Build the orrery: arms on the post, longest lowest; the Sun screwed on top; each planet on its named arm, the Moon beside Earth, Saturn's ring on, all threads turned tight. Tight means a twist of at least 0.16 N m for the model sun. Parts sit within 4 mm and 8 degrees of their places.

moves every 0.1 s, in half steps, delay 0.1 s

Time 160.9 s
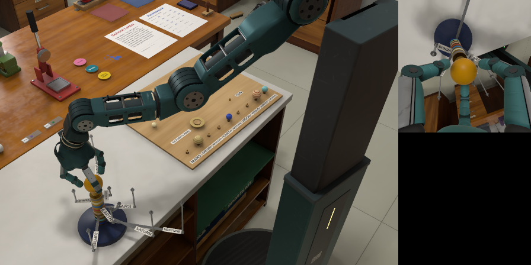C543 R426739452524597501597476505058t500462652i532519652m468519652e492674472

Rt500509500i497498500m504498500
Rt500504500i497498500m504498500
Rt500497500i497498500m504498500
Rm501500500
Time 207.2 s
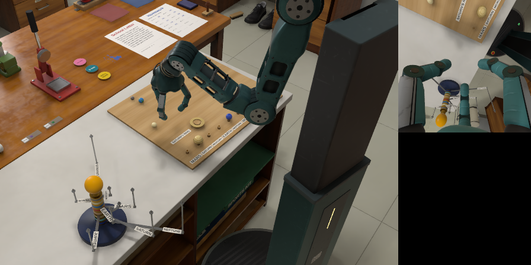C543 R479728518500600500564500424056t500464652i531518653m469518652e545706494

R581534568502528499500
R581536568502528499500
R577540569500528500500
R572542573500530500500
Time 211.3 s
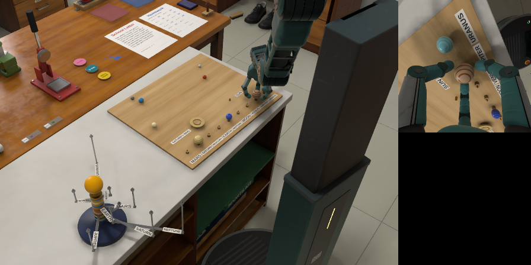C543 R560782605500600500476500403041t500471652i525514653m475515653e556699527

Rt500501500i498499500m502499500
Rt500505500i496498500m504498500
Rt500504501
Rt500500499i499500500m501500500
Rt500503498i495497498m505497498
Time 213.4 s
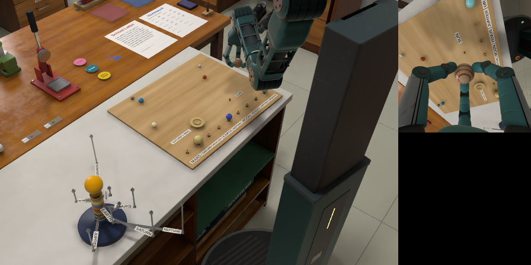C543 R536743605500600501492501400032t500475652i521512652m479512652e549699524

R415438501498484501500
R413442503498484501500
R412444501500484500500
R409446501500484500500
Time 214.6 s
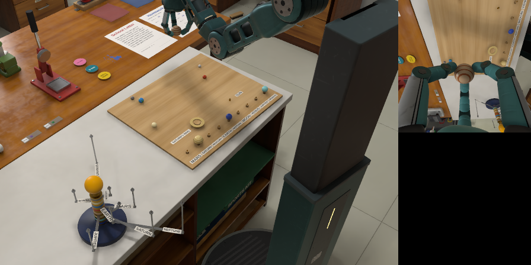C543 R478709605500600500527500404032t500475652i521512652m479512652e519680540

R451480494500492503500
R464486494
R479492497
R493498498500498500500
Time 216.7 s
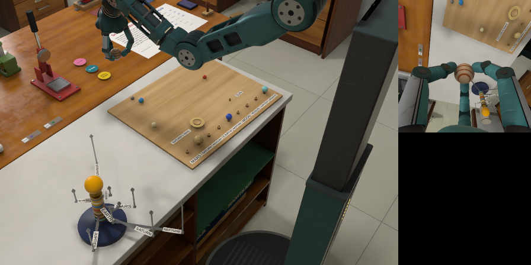C543 R430705555500600500565500424032t500475652i521512652m479512652e496674516

B493499581
B493499582
R500500500i493495497m508494496 B493499583
R500500500i493495497m508494496 B493499583
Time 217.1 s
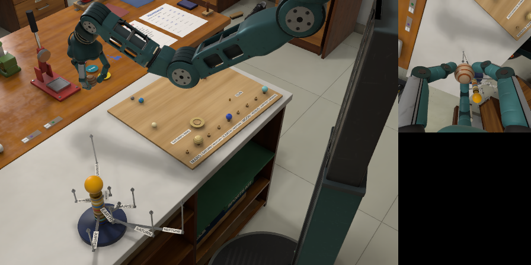C543 R417705516500600500581500442032t500475652i521512652m479512652e491674495

Ri493495497m508494496 B493499582
Ri493495497m508494496 B493499580
Ri493495497m508494497 B493500577
Ri493495497m508494497 B494500573
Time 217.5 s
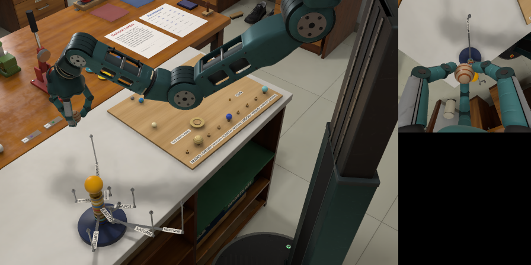C543 R414705476500600500593500463032t500475652i521512652m479512652e490674473

Ri493495497m508494497 B494500569
Rt500506498i493495497m508494496 B494500564
R499500502i493495497m508494496 B495500558
Ri493495497m508494496 B496500552
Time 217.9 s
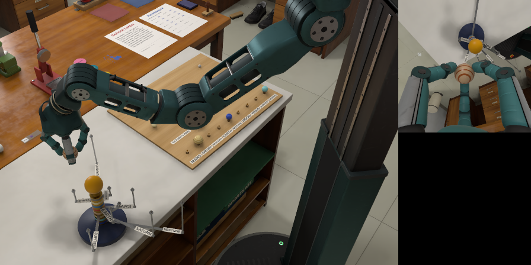C543 R419705443500600500599500483032t500475652i521512652m479512652e495674455

Ri493495497m508494496 B496500545
R499500502i493495497m508494496 B497500537
Ri493495497m508494497 B498500529
Ri493495497m508494497 B498500521
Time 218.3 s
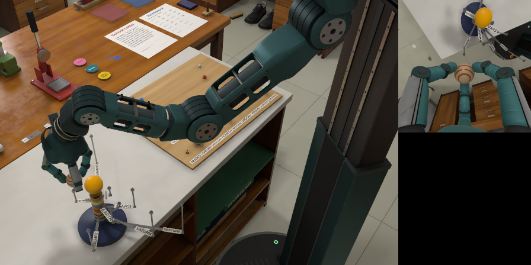C543 R425705423500600500600500496032t500475652i521512652m479512652e499674444

R498500504i493495497m508494497 B499500513
Ri493495497m508494496
Ri493495497m508494496
Ri493495497m508494496
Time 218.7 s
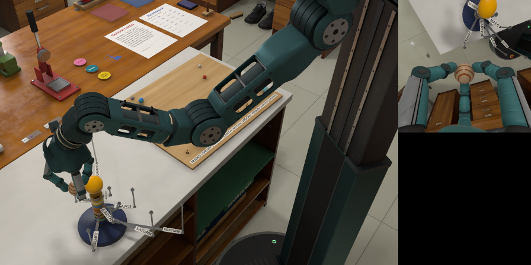C543 R427705418500600500600500499032t500475652i521512652m479512652e501674440

Ri493495497m508494496
Ri493495497m508494496
Ri493495497m508494496
Ri493495497m508494496
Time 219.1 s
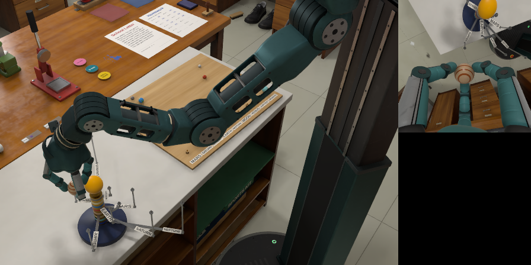C543 R427705418500600500600500499032t500475652i521512652m479512652e501674441

Ri493495497m508494497
Ri493495497m508494497
Ri493495497m508494497
Ri493495497m508493496
R503502499i493495497m508493496
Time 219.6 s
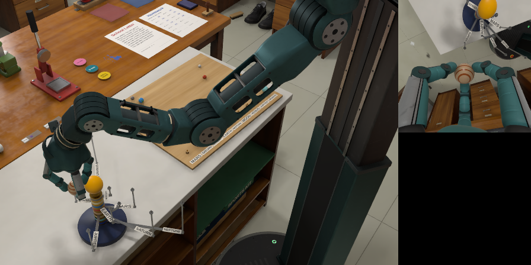C543 R427705418500600500600500499032t500475652i521512652m479512652e501674441

R504504498i493495497m508493496
Ri493495497m508493496
Ri493495497m508493496
R502500501i493495497m508493496
Ri493495497m508493496
Ri493495497m508493496
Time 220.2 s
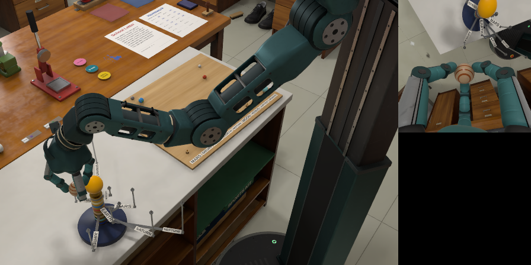C543 R428705418500600500600500499032t500475652i521512652m479512652e501674440

R500502500i493495497m508493496
R500510500i493495497m508493496e501508498
R500522500i493495497m508493496e501522498
R500536500i493494497m508493496e501536498
R500548500i493494497m508493496e503544499
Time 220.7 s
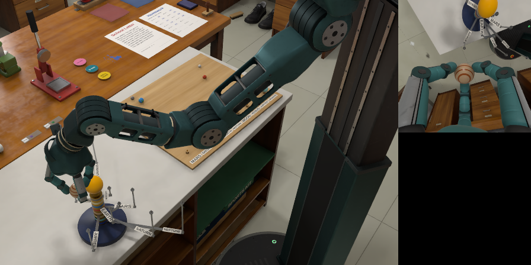C543 R428708418500600500600500499032t500475652i521512652m479512652e501677441

R500550500i493494497m508493496e503544499
R500544500i493494497m508493496e501542498
R500538500i493494497m508493496e501540498
R500538500i493494497m508493496e501540498
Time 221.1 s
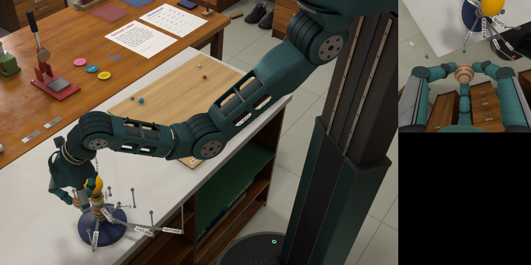C543 R428718418500600500600500499032t500475652i521512652m479512652e502686441

R500538500i493494497m508493496e498540499
R500542500i493494497m508493496e501542498
R500542500i493494497m508493496e501542498
R500540500i493494497m508493496e501540498
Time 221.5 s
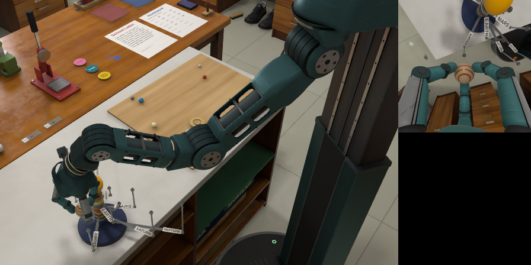C543 R428727418500600500600500499032t500475652i521512652m479512652e502695441

R500536500i493494497m508493496e498538499
R500528500i493494497m508493496e497536498
R500516500i493494497m508493496e497524498
Ri493494497m508493496
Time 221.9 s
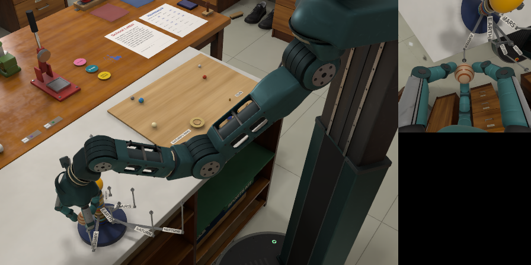C543 R428735418500600500600500499032t500475652i521512652m479512652e501703441

Ri493494497m508493496
Ri493494497m508493496
Ri493494497m508493496
Ri493494497m508493496
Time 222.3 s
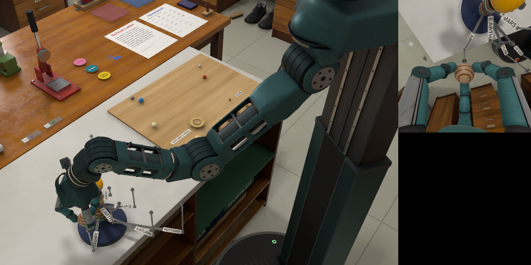C543 R428735418500600500600500499032t500475652i521512652m479512652e501704440

R500508500i493494497m508493496
R502518501i493494497m508493496
R502522501i493494497m508493496
R499520502i493494497m508493496
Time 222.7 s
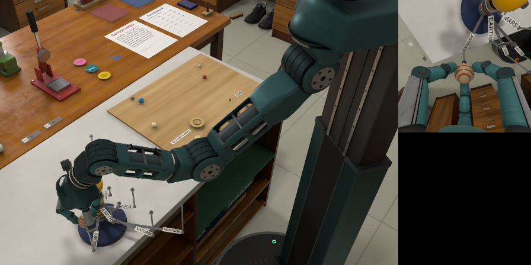C543 R428738418500600500600500499032t500475652i521512652m479512652e502705441

R499514502i493494497m507493496
R500510500i493494497m507493496
Ri493494497m507493496
R500502500i493494497m507493496
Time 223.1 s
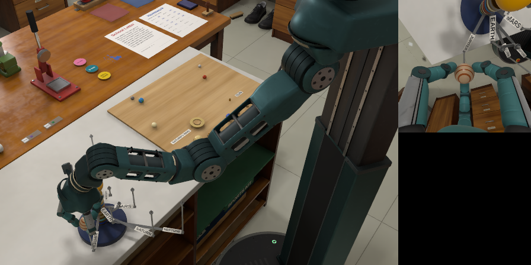C543 R428741418500600500600500499032t500475652i521512652m479512652e503706441

Ri493494497m507493497
Ri493494497m507493497
Ri493494497m507493497
Ri493494497m508493496
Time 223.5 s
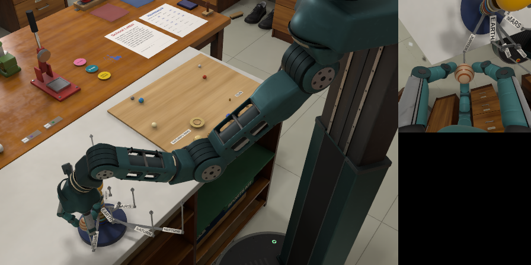C543 R428741418500600500600500499032t500475652i521512652m479512652e503706441

R501502498i493494497m508493496
R501504498i493494497m508493496
R500506500i493494497m507493497
R500506500i493494497m507493497
R500508500i493494497m507493497
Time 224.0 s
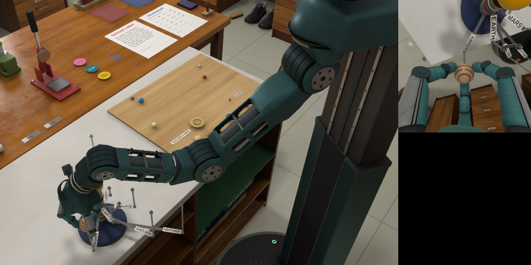C543 R428742418500600500600500499032t500475652i521512652m479512652e503706441

R500508500i493494497m508493496
R500506500i493494497m508493496
R500504500i493494497m508493496
Ri493494497m507493496
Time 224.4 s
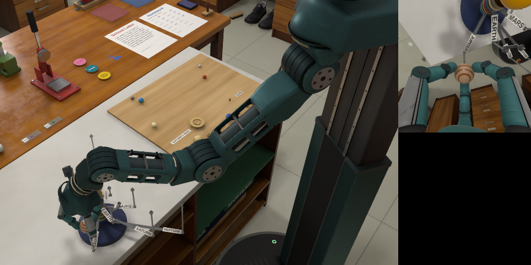C543 R428743418500600500600500499032t500475652i521512652m479512652e503707441

Ri493494497m507493497
Ri493494497m507493497
Ri494494497m507493497
Rt500503499i497497498m503497498
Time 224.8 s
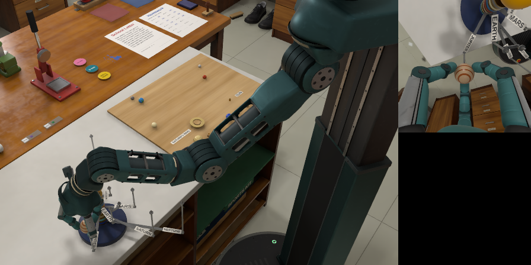C543 R428743418500600500600500499032t500475652i521512652m479512652e503707441

Rt500499500i501500500m500500499
Rm499500500
Rt500498500i501501500m499501500
Rt500498500i502501500m498501500
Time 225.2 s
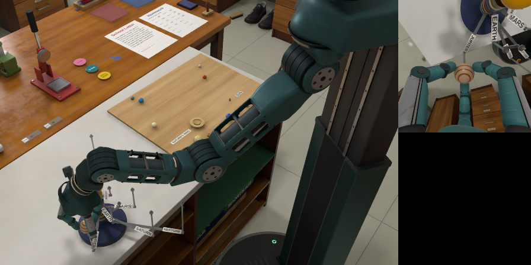C543 R428743418500600500600500499035t500473652i522513652m478513652e503707441

Rt500497500i503502500m497502500
Rt500498500i503502500
Ri503502500
Rt500499500m499501500
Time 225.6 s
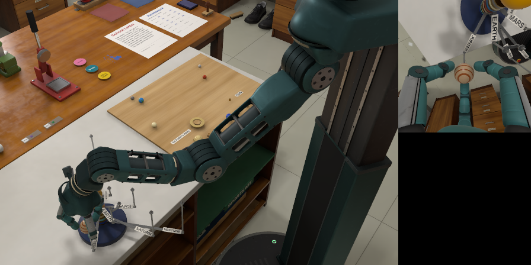C543 R428743418500600500600500499042t500470652i525514652m475515652e503707441

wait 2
R500496500t500499500i501501500m499501500
R500480500t500497500i503501500m497502500
R500460500
R500442500
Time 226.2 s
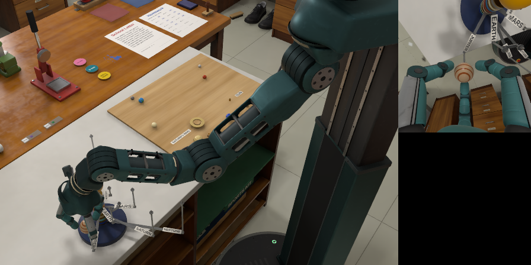C543 R428742418500600500600500499046t500469652i527516652m473516652e503706441

R500434500
R500442500
R500456500
R500476500
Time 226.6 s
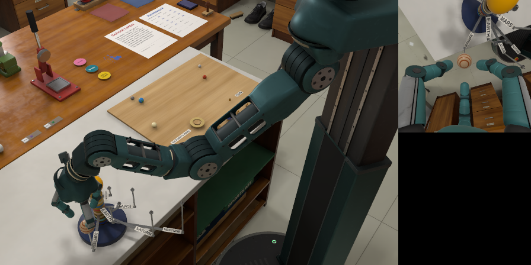C543 R428729418500600499600500499050t500467652i529517652m471517652e500702440

hold
hold
hold
B500500499
B497500494
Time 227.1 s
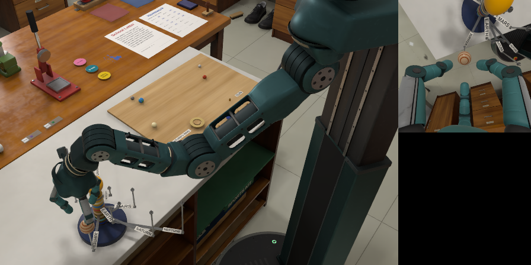C543 R428726418500600500600500499050t500467652i529517652m471517652e499701439

B491500483
B485500469
R504496505 B479501456
B474501446
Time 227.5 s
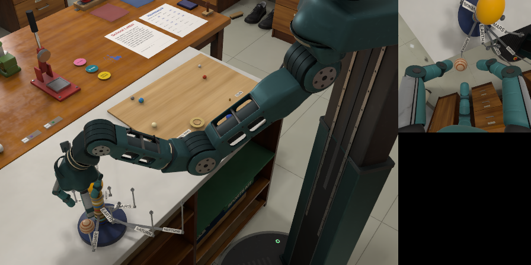C543 R428726426500600500600500494050t500467652i529517652m471517652e500701444

R502498505 B470502439
B466502432
B464502427
R502498499 B463503424
